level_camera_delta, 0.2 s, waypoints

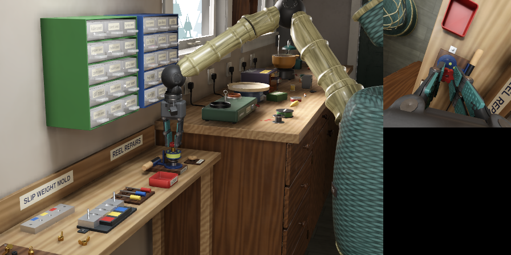R -63 492 1847, -1 100 1, -97 -1 25, 21. Camera 606, 0 23 97, 100 -1 0

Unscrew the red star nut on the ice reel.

R500498500500501500479
